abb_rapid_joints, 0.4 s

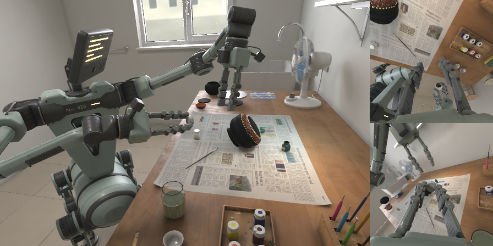R joints 82 23 -70 97 -72 28 18, 556 211 1019, 12 98 -15, 73 -19 -65, 26. L joints 120 51 -90 65 -70 115 103, 572 360 1046, 1 -21 -98, 99 -15 4, 46. Torso joints 239. Camera 1078 -85 1283, -79 45 -41, 52 85 -6
T_ROB_R: MoveAbsJ [81.9,22.7,-70.3,96.7,-71.8,28.2,18.1], vmax, fine, tool0;
T_ROB_R: g_MoveTo 26.0;
T_ROB_L: MoveAbsJ [120.2,50.8,-89.6,64.9,-69.6,115.3,103.0], vmax, fine, tool0;
T_ROB_L: g_MoveTo 45.7;
Set_torso [238.7];

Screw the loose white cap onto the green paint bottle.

T_ROB_R: MoveAbsJ [85.3,20.4,-72.2,93.4,-74.9,35.2,7.8], vmax, fine, tool0;
T_ROB_R: g_MoveTo 16.1;
T_ROB_L: MoveAbsJ [126.0,48.6,-106.9,66.5,-77.1,112.1,100.5], vmax, fine, tool0;
T_ROB_L: g_MoveTo 60.1;
